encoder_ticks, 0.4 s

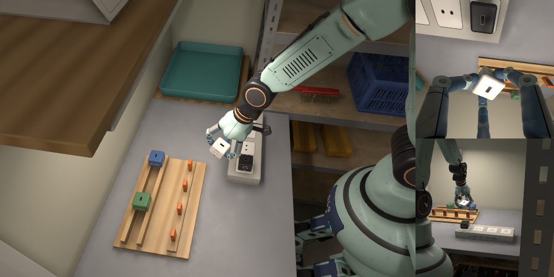R joints 11 12 127 11 15 -88, 430 -82 958, 32 -4 -95, 38 92 9, 37, tips 0 -20 142, 27 11 145, -28 11 145. Torso joints 278. Base. Camera 398 439 1597, 9 -64 -76, -99 -17 2
2176,2183,3495,2171,2217,1051,37,0,-20,142,27,11,145,-28,11,145,278,0,0,2048

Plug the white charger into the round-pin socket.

2329,2238,3432,2143,2418,715,22,0,-3,132,-13,-4,119,12,-4,120,278,0,0,2048
